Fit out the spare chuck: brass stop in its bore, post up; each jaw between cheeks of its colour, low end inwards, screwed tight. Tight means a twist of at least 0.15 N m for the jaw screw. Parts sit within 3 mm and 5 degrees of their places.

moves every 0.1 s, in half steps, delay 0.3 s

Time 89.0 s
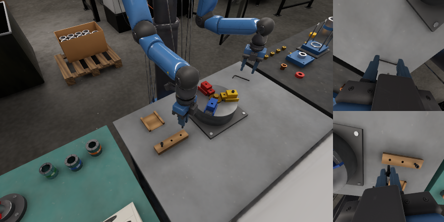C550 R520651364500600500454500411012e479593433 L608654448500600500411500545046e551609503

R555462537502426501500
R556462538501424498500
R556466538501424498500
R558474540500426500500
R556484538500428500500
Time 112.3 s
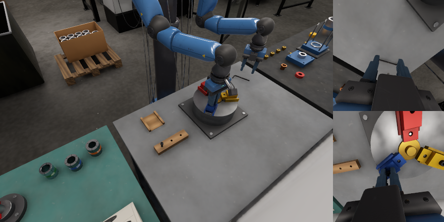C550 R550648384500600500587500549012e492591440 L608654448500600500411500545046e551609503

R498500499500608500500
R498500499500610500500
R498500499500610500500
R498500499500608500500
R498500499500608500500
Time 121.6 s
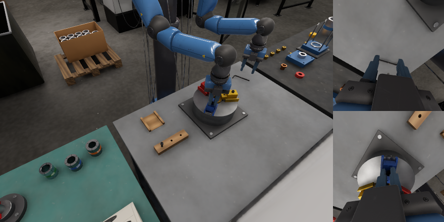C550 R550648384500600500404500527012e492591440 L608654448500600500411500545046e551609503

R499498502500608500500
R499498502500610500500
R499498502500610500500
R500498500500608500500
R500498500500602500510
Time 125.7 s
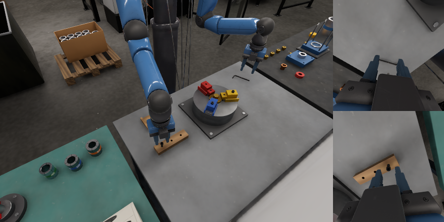C550 R495667347500600500403500474034e471587421 L608654448500600500411500545046e551609503

hold
hold
R500500500500500500466
hold
hold
R500498500
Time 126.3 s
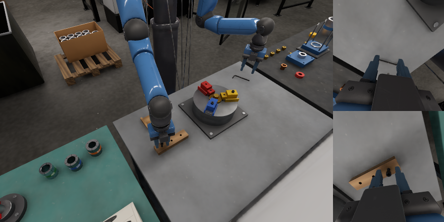C550 R495671347500600500403500474034e472586419 L608654448500600500411500545046e551609503

hold
hold
hold
hold
R500474500
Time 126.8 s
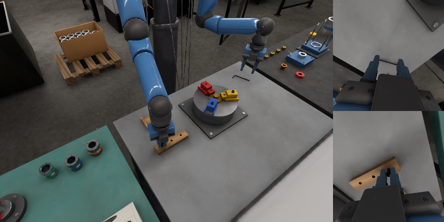C550 R495671347500600500403500474012e472586419 L608654448500600500411500545046e551609503

R502450504500494500500
R517446523500470500500
R533450546500444500500
R545456563502430501500
R553462571502426501500
R558464575503426500500
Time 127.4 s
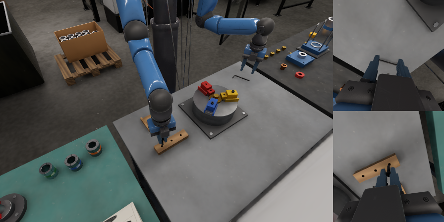C550 R497661350500600499409500459012e471592427 L608654447500600500411500545046e551609503

R557466577503428500500
R557468577500428500500
R557468577500426500500
R557466577503426500500
R557466577503428500500
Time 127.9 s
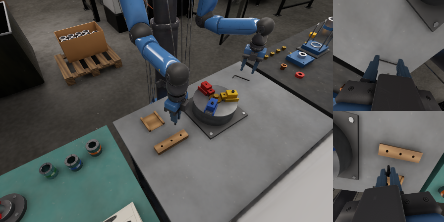C550 R512651370500600500456500410012e474599441 L608654448500600500411500545046e551609503

R557468577502428501500
R557468577500428500500
R557470577501428498500
R557474577503428500500
R558478575500428500500
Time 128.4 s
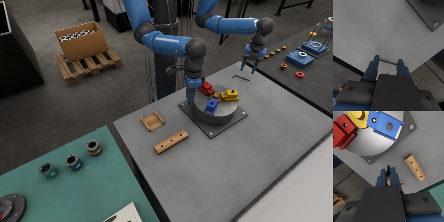C550 R528641391500600500524500403012e478602451 L608654448500600500411500545046e551609503

R558486575498430499500
R548500565501442498500
R535508547502458501500
R519506525502478501500
hold
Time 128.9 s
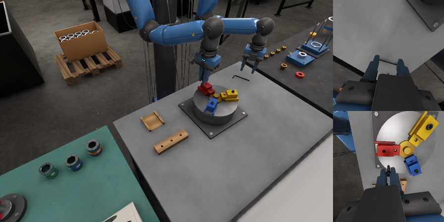C550 R544636412500600499580499440012e483602457 L608654448500600500411500545046e551609503

hold
R498500499500500500500
hold
hold
R500504500
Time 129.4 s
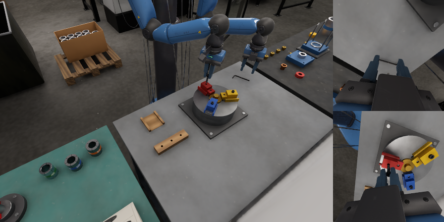C550 R548637416500600500588500452012e484602458 L608654448500600500411500545046e551609503

R500508500
R500510500
R500510500
R499510502
R499510502
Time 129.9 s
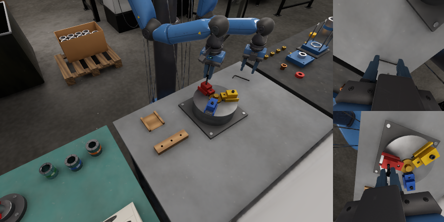C550 R548639416500600500588500452012e483602458 L608654448500600500411500545046e551609503

R500510500
R500510500
R500510500
R500510500
R500510500
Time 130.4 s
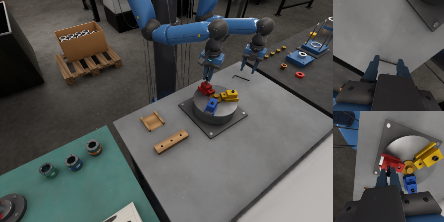C550 R548642416500600500588500452012e483602458 L608654448500600500411500545046e551609503

R500512500
R500512500
R500510500
R500510500
R499510502
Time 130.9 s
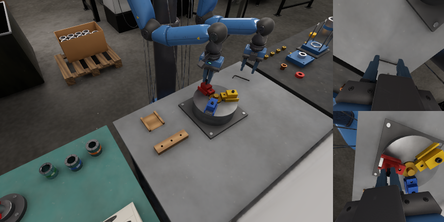C550 R548645416499600500588500452012e482602459 L608654448500600500411500545046e551609503

R499510502
R500510500
hold
R500500500
hold
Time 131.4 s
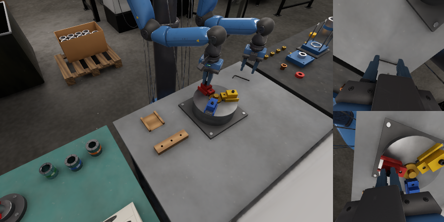C550 R548648416500600500588500452012e482603459 L608654448500600500411500545046e551609503

hold
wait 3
R500500500500546500500
R500500500500592500500
R500500500500606500500
R500500500500608500500
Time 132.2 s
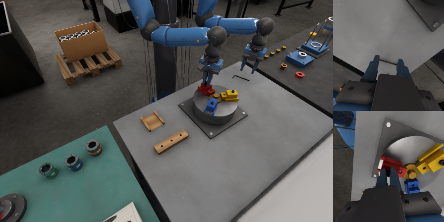C550 R548648416500600500585500448012e482603459 L608654448500600500411500545046e551609503

R499500502500608500500
R499500502500606500500
R499498502500608500500
R499498502500608500500
R499498502500608500500
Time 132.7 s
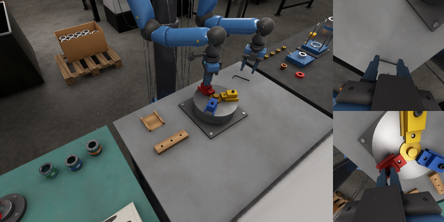C550 R548648416500600500500500400012e482603459 L608654448500600500411500545046e551609503

R499498502500608500500
R499498502500608500500
R499498502500608500500
R499498502500608500500
R499498502500608500500
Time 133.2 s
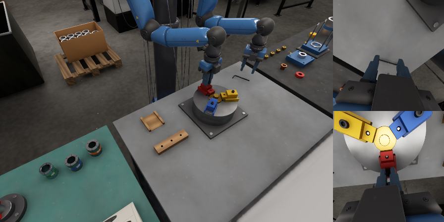C550 R548648416500600500414500449012e482603459 L608654448500600500411500545046e551609503

R499498502500606500500
R499498502500606500500
R499498502500608500500
R499498502500608500500
R499498502502608501500
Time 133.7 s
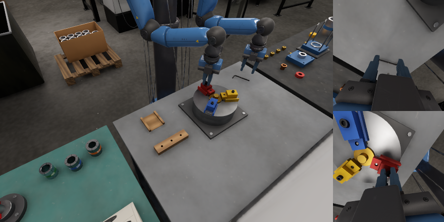C550 R548648416500600500412500548012e481603459 L608654448500600500411500545046e551609503

R499498502502608501500
R500498500500608500500
R500498500500600500510
R500498500500562500508
R500498500500522500500
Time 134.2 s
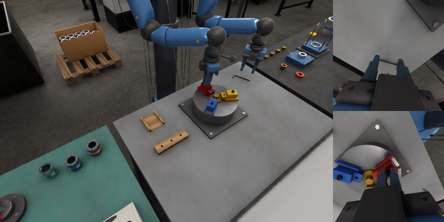C550 R548648416500600500497500600012e482603459 L608654448500600500411500545046e551609503

hold
R499500502500492500500
R500500500500452500500
R500500500500412500500
R500500500500396500500
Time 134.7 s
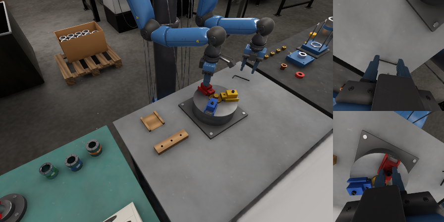C550 R548648416500600500534500594020e482603459 L608654448500600500411500545046e551609503

R499500502500392500500
R500500500500392500500
R500500500500392500500
R500498500500392500500
R500498500500392500500
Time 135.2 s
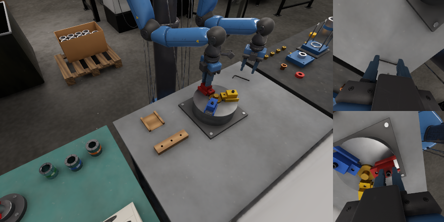C550 R548648416500600500442500581020e482603459 L608654448500600500411500545046e551609503

R500500500500392500500
R500500500500392500500
R499500502500392500500
R499500502500392500500
R500500500500392500500
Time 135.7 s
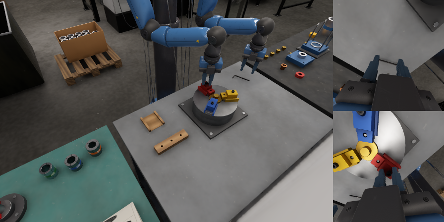C550 R548648416500600500400500501020e482603459 L608654448500600500411500545046e551609503

R500500500500392500500
R500500500500392500500
R500500500500392500500
R500500500500392500500
R500500500500392500500
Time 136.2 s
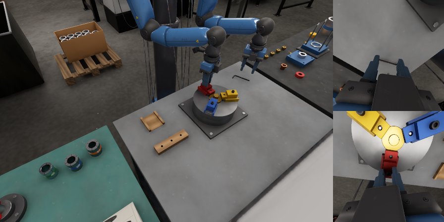C550 R548648417500600500449500414020e481603459 L608654448500600500411500545046e551609503

R500500500500392500500
R500500500500400500500
R498498499500438500500
hold
R500500500
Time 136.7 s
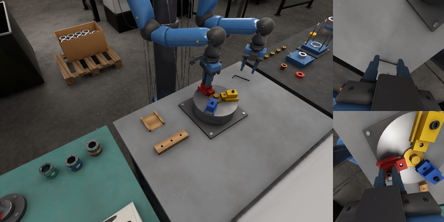C550 R548648416500600500547500412020e482603459 L608654448500600500411500545046e551609503

R500500500500500500480
hold
hold
hold
hold
hold
